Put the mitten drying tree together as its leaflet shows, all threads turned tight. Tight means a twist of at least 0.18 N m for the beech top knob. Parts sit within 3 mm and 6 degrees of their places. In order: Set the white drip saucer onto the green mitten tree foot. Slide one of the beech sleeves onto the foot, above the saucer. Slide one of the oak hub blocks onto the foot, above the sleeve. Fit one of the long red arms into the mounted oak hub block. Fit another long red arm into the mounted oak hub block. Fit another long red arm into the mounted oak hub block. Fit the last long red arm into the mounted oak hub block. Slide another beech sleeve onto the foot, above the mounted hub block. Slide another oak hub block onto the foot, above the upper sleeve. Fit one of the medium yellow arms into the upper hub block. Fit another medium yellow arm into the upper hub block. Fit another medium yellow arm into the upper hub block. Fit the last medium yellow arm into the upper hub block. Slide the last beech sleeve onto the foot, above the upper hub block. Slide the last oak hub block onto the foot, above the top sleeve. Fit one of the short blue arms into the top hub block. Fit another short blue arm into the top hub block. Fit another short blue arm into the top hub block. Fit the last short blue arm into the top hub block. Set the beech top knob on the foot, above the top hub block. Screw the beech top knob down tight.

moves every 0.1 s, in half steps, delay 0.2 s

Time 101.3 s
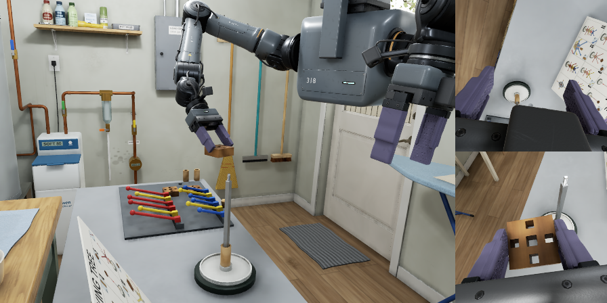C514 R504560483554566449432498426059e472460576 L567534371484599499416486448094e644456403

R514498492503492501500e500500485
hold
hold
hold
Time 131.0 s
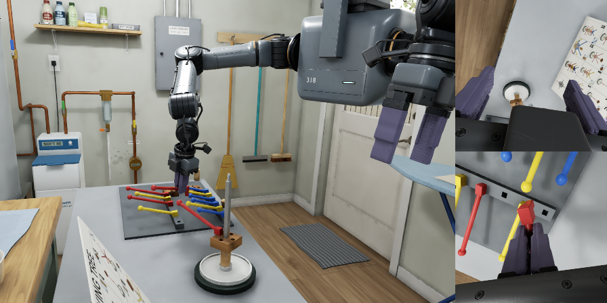C514 R471605516486598514584520449008e468498566 L567534371484599499416486447094e644456403

R550480450498450501500
R550478450498450501500
R552478449498448501500
R553480451497448499500
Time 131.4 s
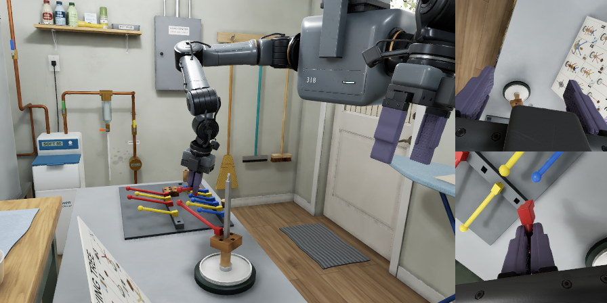C514 R482600505481598506597520485008e469496558 L567534371484599499416486448094e644456403

R553480451497450499500e510484459
R552478449497450499500
R555478446497450499500
R557480445497450499500
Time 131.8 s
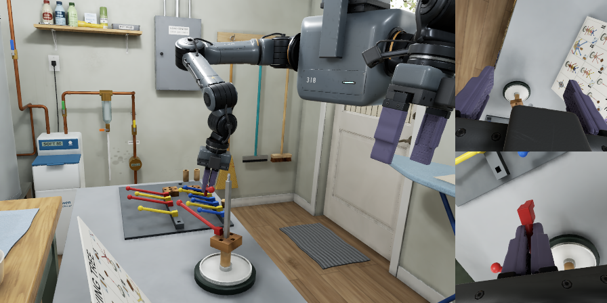C514 R494595494481598497595519523008e471493549 L567534371484599499416486447094e644456403

R558482438497448499500
R560482431499450498500
R559484420499454498500e530486433
R557488410497460499500
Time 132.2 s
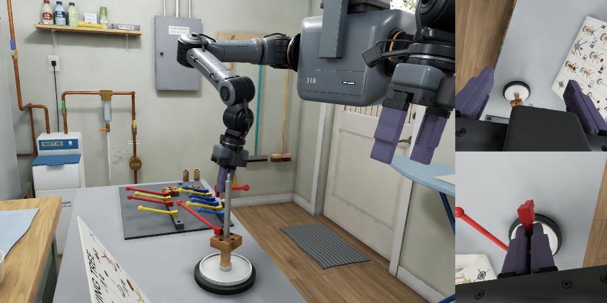C514 R505592482484598490582519554008e475491538 L567534371484599499416486448094e644456403

R549494405497472499500
R541504404500486500500
R528514408500494500500
R517522419
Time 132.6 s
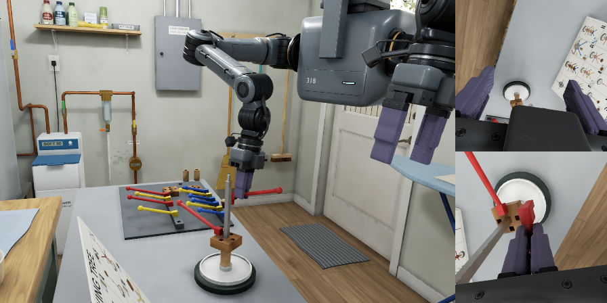C514 R516590462488598485566519573008e485491522 L567534371484599499416486448094e644456403

R500532454
R487534486
R487522501
hold
